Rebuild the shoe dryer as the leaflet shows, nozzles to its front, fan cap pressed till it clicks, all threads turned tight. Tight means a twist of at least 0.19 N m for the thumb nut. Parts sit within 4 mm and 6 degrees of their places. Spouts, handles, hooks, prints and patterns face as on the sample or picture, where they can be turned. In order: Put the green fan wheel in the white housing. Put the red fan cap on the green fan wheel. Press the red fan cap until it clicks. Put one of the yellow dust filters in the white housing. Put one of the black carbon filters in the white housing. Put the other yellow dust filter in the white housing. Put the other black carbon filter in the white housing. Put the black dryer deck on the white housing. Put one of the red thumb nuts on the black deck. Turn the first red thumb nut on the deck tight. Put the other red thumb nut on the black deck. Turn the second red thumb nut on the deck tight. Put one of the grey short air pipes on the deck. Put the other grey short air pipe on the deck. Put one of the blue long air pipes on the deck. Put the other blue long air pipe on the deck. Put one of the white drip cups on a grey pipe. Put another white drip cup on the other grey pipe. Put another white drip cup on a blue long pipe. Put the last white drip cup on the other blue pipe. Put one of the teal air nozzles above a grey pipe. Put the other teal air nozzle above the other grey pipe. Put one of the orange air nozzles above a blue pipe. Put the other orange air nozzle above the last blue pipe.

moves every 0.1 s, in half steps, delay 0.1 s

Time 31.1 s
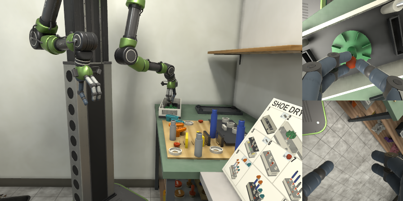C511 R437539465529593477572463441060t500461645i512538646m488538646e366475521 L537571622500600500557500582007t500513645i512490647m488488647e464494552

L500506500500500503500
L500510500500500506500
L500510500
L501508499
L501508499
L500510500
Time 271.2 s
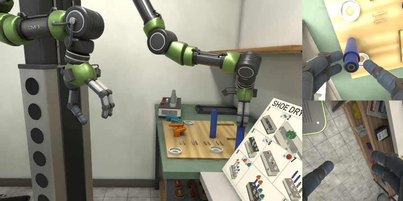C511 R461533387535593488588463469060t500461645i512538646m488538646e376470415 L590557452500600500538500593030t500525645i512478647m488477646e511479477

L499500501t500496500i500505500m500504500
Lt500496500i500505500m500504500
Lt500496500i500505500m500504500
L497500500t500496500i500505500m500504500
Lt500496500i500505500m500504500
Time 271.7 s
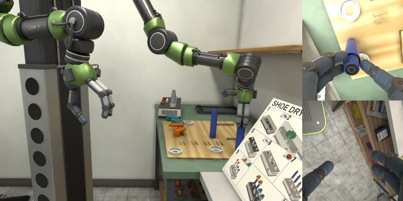C511 R461533387535593488588463469060t500461645i512538646m488538646e376470415 L590557452501600500538500593018t500519645i512485647m488483646e511479477

L497498500t500501500i500501499m500504500
L497482503i500500499m500501500
L499464510t500497499i500504498m500501499
L502450542500498500500t500492498i500506499m500502499
L504446579499494501500t500495499i500504500m500501500
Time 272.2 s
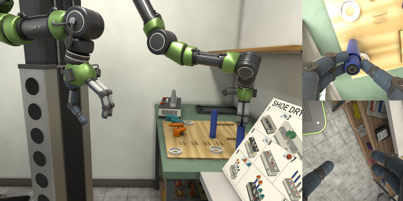C511 R461533387535593488588463469060t500461645i512538646m488538646e376470415 L590554452501600500538500593016t500519645i512486646m488485646e509481478

L504450615499492501500t500496499i500504499m500503499
L505454634500490500500i500505498
L505460643500490500500t500496499
L504464644503490500500t500495498i500505498m500504498
L502466646501490501500i500505498
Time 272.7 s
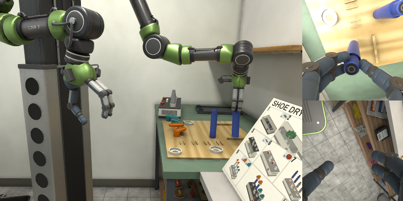C511 R461533387535593488588463469060t500461645i512538646m488538646e376470416 L591545476500600499532501595015t500517645i512487647m488484646e504485489

L498468644503490500500t500494498
L494468646500488500500m500504499
L488470644501488499500
L482472644501488499500
L477472644501490499500
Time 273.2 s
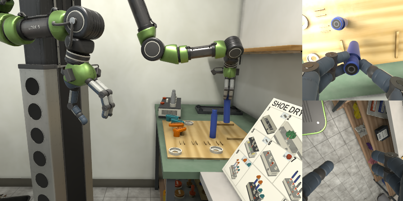C511 R462533387535593488588463469060t500461645i512538646m488538646e376470416 L591539506500600499524501597014t500517645i512487647m488485646e500487498

L471474644500490500500
L464474643501488501500
L460476639503488500500
L455476638503488500500
L451478637501488499500
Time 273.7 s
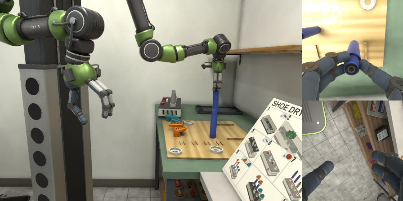C511 R461533387535593488588463469060t500461645i512538646m488538646e376470416 L585533536500600500517500599014t500517645i512487647m488485646e497488505

L450476638500488500500
L450476638501488501500
L450474638501490501500
L452474638503490500500
L451472637501490499500
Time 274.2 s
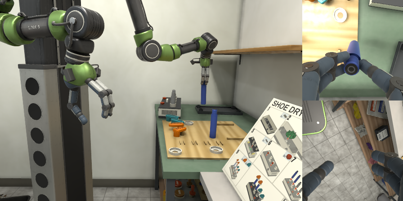C511 R461533387535593488588463469060t500461645i512538646m488538646e376470416 L575529564500600499509501600014t500517645i512487647m488485646e496488513

L454472637501492499500
L451470637501494501500
L454468637501494501500
L454468637i500506498
L455468638501496499500
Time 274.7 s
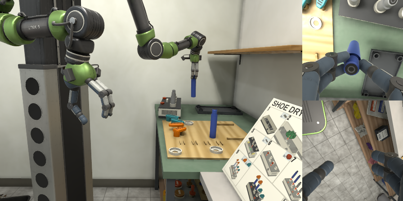C511 R461533387535593488588463469060t500461645i512538646m488538646e376470416 L566524590500600499504501600014t500517645i512487647m488485646e498485522

L455472638
L455478632
L459486622
L469506588
L481522550
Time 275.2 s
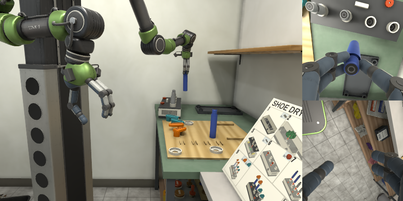C511 R461533387535593488588463469060t500461645i512538646m488538646e376470416 L557519621500600499502501600014t500517645i512487647m488485646e502478539

L492524517
L497514503
hold
hold
hold
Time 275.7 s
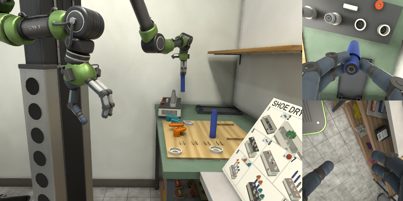C511 R461533387535593488588463469060t500461645i512538646m488538646e376470416 L555523625500600500502500600014t500517645i512487647m488485646e501477540

hold
hold
hold
L500496494
hold
hold
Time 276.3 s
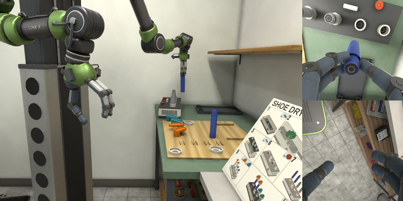C511 R461533387535593488588463469060t500461645i512538646m488538646e376470416 L555523625500600500502500600014t500517645i512487647m488485646e501477540

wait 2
R499504499 L499502499
R499518499e499518499 L499516499e501518501
R499536499e499536499 L497534497e501536501
R499552499e500552500 L497550497e500552500
R499558499e500556500 L499554499e500554500
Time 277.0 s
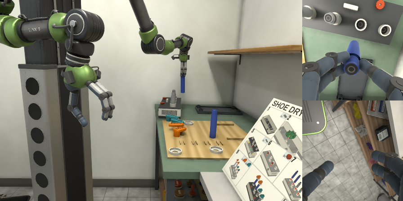C511 R461537387535593488588463469060t500461645i512538646m488538646e376474416 L555527625500600500502500600014t500517645i512487647m488485646e501482540

R499552499e500554500 L499548499e501554501
R500538497e500542500 L499534499e501540501
Lt500495499i500507497m500503499
R497506497
hold
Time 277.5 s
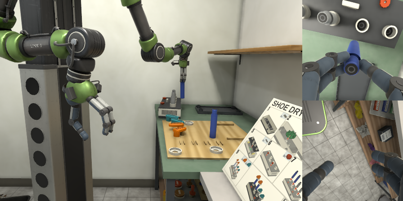C511 R462545387535593488588463469060t500461645i512538646m488538646e376482416 L555535625500600500502500600014t500517645i512487646m488485646e501489540

hold
hold
hold
L499482499
L497464503
L487454532499504501500
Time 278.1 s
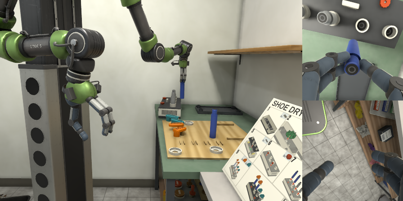C511 R461545387535593488588463469060t500461645i512538646m488538646e376482416 L555534625500600500502500600014t500517645i512487646m488485646e501489540

L476458565497510500500
L463472599496518502500
L459486619494522500500
L457502624494524500500
L461514611494522500500
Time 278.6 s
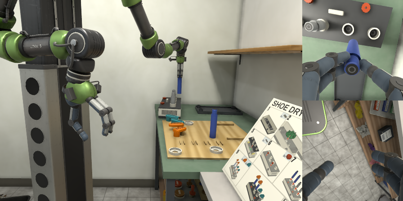C511 R461545387535593488588463469060t500461645i512538646m488538646e376482416 L550528641499600497512503599014t500517646i512487646m488485646e503480554

L472528575
L483536539500508500500
L493530510
hold
L500504497
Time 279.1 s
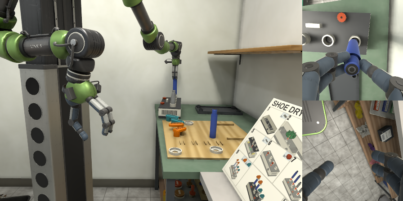C511 R461545387535593488588463469060t500461645i512538646m488538646e376482416 L546534654499600495520505598014t500517646i512487646m488485646e503473562

R500500497
hold
hold
L497502497504500501500
L498504496507500501500
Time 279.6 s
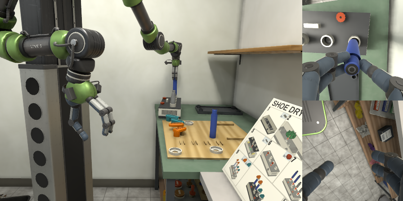C511 R461545387535593488588463469060t500461645i512538646m488538646e376482416 L546534653499600495520505598014t500517646i512487646m488485646e503473562

L498506496
L498504496
L497506497
L499510499
L499518499
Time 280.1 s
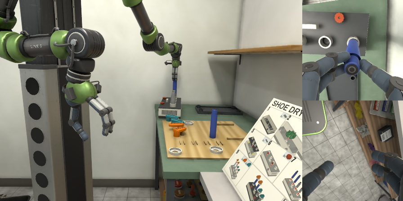C511 R461545387535593488588463469060t500461645i512538646m488538646e376482416 L545536653498600498520502598014t500517646i512487646m488485646e502474561

L499522499
L498532496
L498536496
L498544496
L498546496t500494498i500505499m500501501
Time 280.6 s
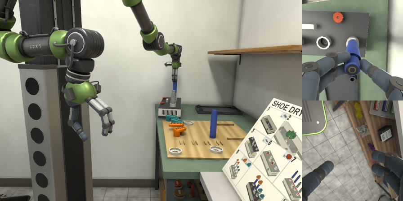C511 R461545387535593488588463469060t500461645i512538646m488538646e376482416 L546539653499600499520502598014t500518646i512488645m488486645e503473562

L498538496
Li500504500m500503500
hold
hold
hold
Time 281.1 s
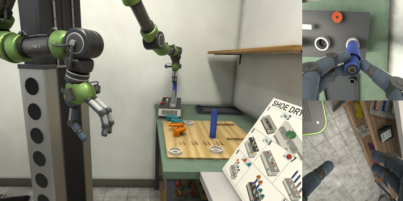C511 R461546386535593488588463469060t500461645i512538646m488538646e376482416 L546541653499600499520502598013t500518645i512488645m488486645e503473562

L497520497t500497499i500502500m500501500
L497512497t500501500i500501500m500501500
L497504497t500502500i500499500m500498500
L499496499t500502500i500497500m500497500
L500480497t500503500i500495501m500495501
L500460494t500507500i500488501m500490501
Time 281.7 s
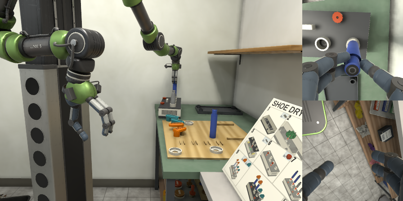C511 R461545387535593488588463469060t500461645i512538646m488538646e376482416 L545541653498600498520503598019t500520646i512486645m488484645e502474562

L502432486501498501500t500512500i500480501m500483501
L507416469i500484501m500487501
L521424438501496501500i500491501m500492501
L535446405500494500500i500498500
L546474382500492500500
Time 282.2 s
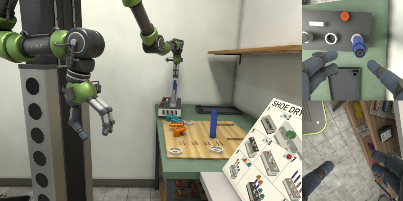C511 R461545387535593488588463469060t500461645i512538646m488538646e376482416 L548527645498600499518501598046t500532646i512469647m488469647e502479555

L549492372500492500500
L548504368500492500500
L545510365499492499500
L539514365499492499500
L535514364
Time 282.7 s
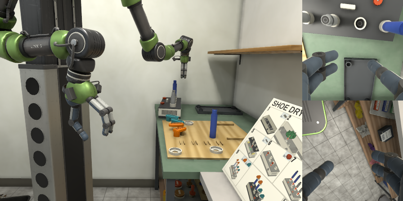C511 R461545387535593488588463469060t500461645i512538646m488538646e376482416 L558528619498600499512501599046t500532646i512469646m488469647e502490538

L528514363500494500500
L521514362500494500500
L512514359500494500500
L506514360500494500500
L498514360
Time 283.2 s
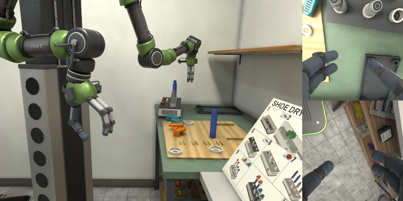C511 R461545387535593488588463469060t500461645i512538646m488538646e376482416 L563530593499600500509500600046t500532646i512469646m488469647e498496524

L492512360499496499500
L490512360
L491512359
L495514360
L499514361500502500500
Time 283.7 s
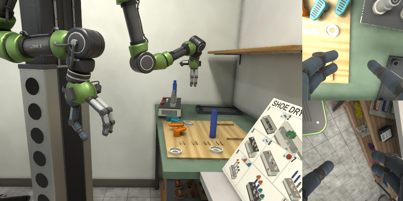C511 R461545387535593488588463469060t500461645i512538646m488538646e376482415 L562534561499600500506500600046t500532646i512469646m488469647e486502508

L505514361500504500500
L511514361500506500500
L518514362497508500500
L524514362497510500500
L531514366499512499500
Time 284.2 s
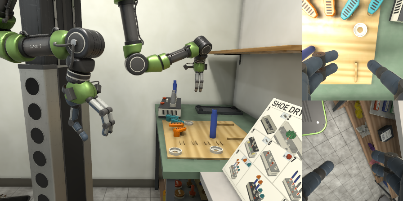C511 R461545387535593488588463469060t500461645i512538646m488538646e376482416 L565537533499600500511500599046t500532646i512469646m488469647e481503502

L536516365499512499500
L538516367499510499500
L539518368500510500500
L537524374500508500500
L535528388499508499500
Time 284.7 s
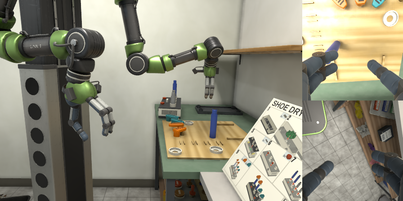C511 R461545387535593488588463469060t500461645i512538646m488538646e376482416 L573540505500600501518499598046t500532646i512469646m488469647e486503498

L523536421
L512540457
L504532484
hold
hold
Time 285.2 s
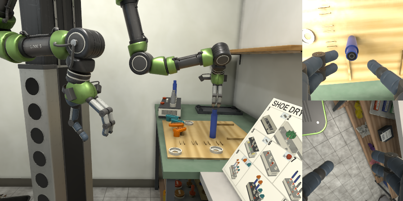C511 R461545387535593488588463469060t500461645i512538646m488538646e376482416 L576547495500600501520499598046t500532646i512469646m488469647e489502496

hold
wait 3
L497500503
hold
hold
hold
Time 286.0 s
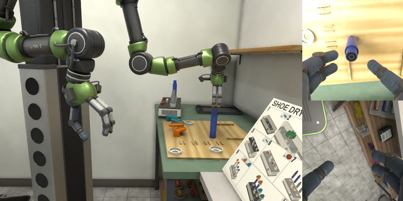C511 R461545387535593488588463469060t500461645i512538646m488538646e376482416 L576547495500600500520500598046t500532646i512469646m488469647e488502496

hold
L499516499t500495500i500505500m500505500
L499532499
L499546499t500495500m500505500
L497548500t500495500i500505500m500505500
L497538500t500495500i500505500m500505500
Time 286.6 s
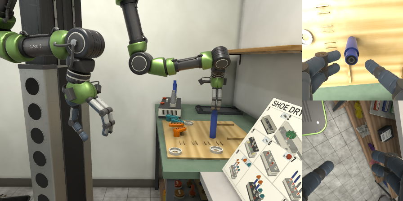C511 R461545387535593488588463469060t500461645i512538646m488538646e376482416 L576553495500600500520500598037t500528646i512474646m488474647e488502496

L499526501500500500500t500495500m500505500
Lt500495500i500505500m500505500
L499506501t500495500i500505500m500505500
Lt500495500m500505500
Lt500495500i500505500m500505500
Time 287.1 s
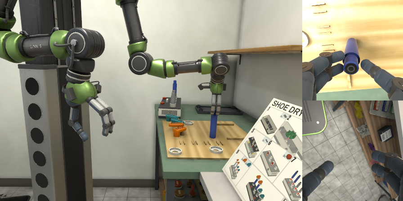C511 R461545387535593488588463469060t500461645i512538646m488538646e376482416 L576557495500600500520500598022t500520646i512481646m488481647e488502496

Lt500495500i500505500m500505500
Lt500495500m500505500
L499500499t500498500i500501500m500501500
L499498499t500495498i500503499m500504498
L499484499t500493497i500505498m500506498
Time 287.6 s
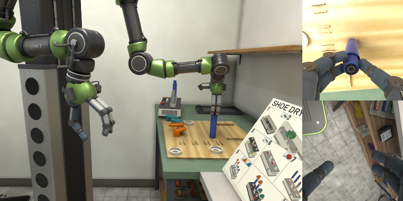C511 R461545387535593488588463469060t500461645i512538646m488538646e376482416 L576557495500600500520500598016t500516646i512483647m488483647e488502496

L497468506
L496452534500498500500t500493498i500507498m500508498
L492446565500496500500m500508497
L487450600500494500500
L486460620499492501500
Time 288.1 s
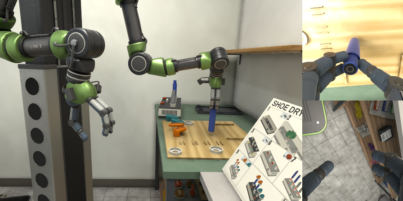C511 R461545387535593488588463469060t500461645i512538646m488538646e376482416 L575550501500600500519500598014t500515646i512485647m488484647e487502497

L485468632499490501500
L485474638500490500500
L485476638500492500500
L486478637500492500500
L489478636500492500500
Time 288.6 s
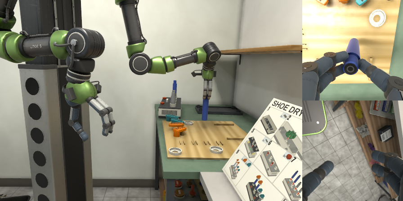C511 R461545387535593488588463469060t500461645i512538646m488538646e376482416 L572544531499600498512502599014t500516646i512485647m488485647e486502503

L491478638
L495478639500494500500
L495478639
L498476639
L496478637
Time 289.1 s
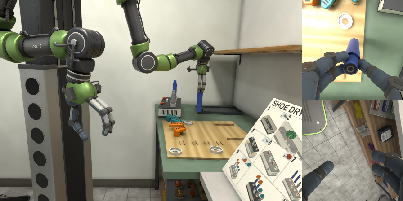C511 R461545387535593488588463469060t500461645i512538646m488538646e376482416 L571539560499600497509503600014t500516646i512485647m488485647e493501510

L492476636
L485476635500500500500
L475476634
L465476633499500499500
L455476629
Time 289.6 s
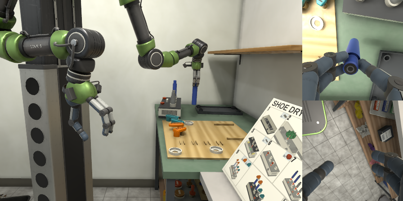C511 R461545387535593488588463469060t500461645i512538646m488538646e376482416 L569536585499600497509503600014t500516646i512485647m488485647e498497520

L445476626
L436476620
L426476617500500500500
L422478613
L419482610
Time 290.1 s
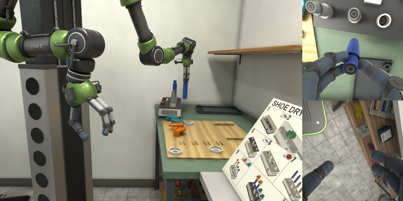C511 R461545387535593488588463469060t500461645i512538646m488538646e376482416 L555531614500600495509505600014t500516646i512485647m488485647e499493534

L423490605
L428498597500502500500t500493497m500506498
L449514567
L469528537
L489526512
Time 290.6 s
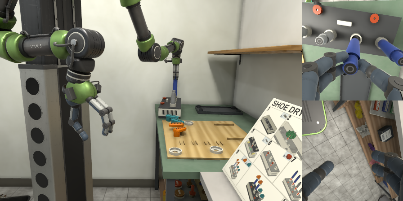C511 R461545387535593488588463469060t500461645i512538646m488538646e376482416 L543531631500600495510505599014t500515645i512485647m488485647e497489543

hold
hold
hold
hold
hold
hold
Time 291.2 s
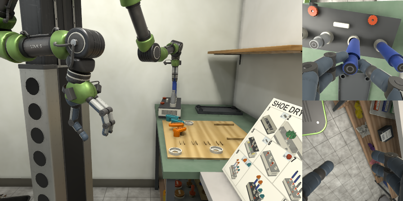C511 R461545387535593488588463469060t500461645i512538646m488538646e376482416 L542534632500600495510505599014t500515645i512485647m488485647e496489544

hold
L498498496
hold
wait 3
L499500499497500500500
L500504500494500500500
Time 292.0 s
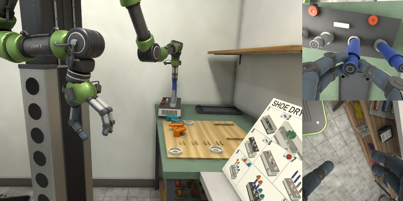C511 R461545387535593488588463469060t500461645i512538646m488538646e376482416 L542534631499600495510505599014t500515645i512485647m488485647e496489544

L500504500
L499506499
L499506499
L499510499
L500516497
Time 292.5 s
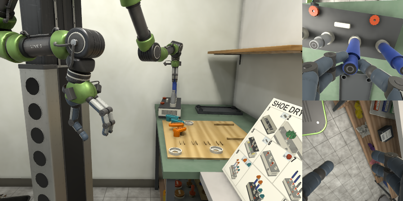C511 R461545387535593488588463469060t500461645i512538646m488538646e376482416 L542536632499600493510507599014t500515645i512485647m488485647e497488545

L500524497
L500530497
L497536497
L499542499
L499544499
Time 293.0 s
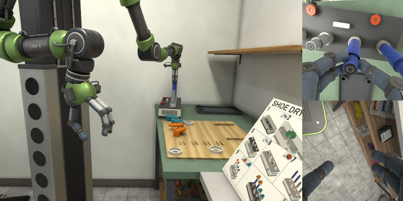C511 R461545386535593488588463469060t500461645i512538646m488538646e376482416 L542540632500600493510507599014t500516645i512485646m488485646e497488545

L499538499
hold
hold
hold
hold
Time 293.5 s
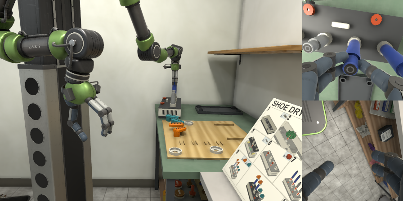C511 R461546386535593488588463469060t500461645i512538646m488538646e376482416 L542541632500600493510507599014t500515645i512485646m488485646e497488545

L499518499t500496499i500502500m500503500
L499510499t500501500i500501500m500501500
L499504499t500502500i500499500m500499500
L500496497t500503500i500497500m500497500
L500480497t500504500i500495500m500495500
L504466493t500509500i500491500m500491500
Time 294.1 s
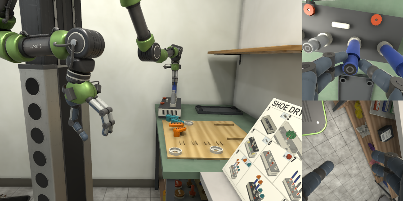C511 R461545387535593488588463469060t500461645i512538646m488538646e376482416 L543541632499600492509508599018t500518645i512483646m488483646e497489545

L527466470503500500500t500516500i500483500m500483500
L554482444t500522500i500477501m500477501
L579508420t500525500i500475501m500475501
L588528410503502500500
L588542401503500500500
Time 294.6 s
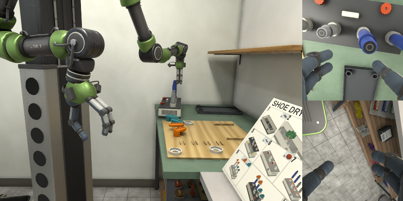C511 R461545387535593488588463469060t500461645i512538646m488538646e376482416 L551538623499600494510506599070t500544646i512457647m488457647e499490541

L576550393
L554552384503496500500
L531552377503494500500
L503552372503490500500
L480550371503488500500
